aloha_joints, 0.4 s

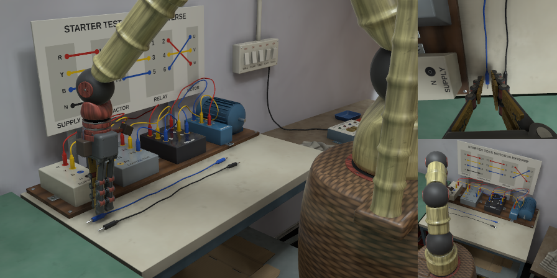R joints -28 25 49 64 6 40 -66, 587 319 44, 0 7 -100, -100 -1 0, 19. Torso joints 303. Base. Camera -239 847 561, 63 -69 -35, -74 -67 -1
[-0.493, 0.441, 0.857, 1.120, 0.097, 0.692, -1.160, 0.14, 0.303, 0.000, 0.000, 0.000]

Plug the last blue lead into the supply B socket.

[-0.496, 0.440, 0.866, 1.123, 0.088, 0.668, -1.142, 0.14, 0.303, 0.000, 0.000, 0.000]
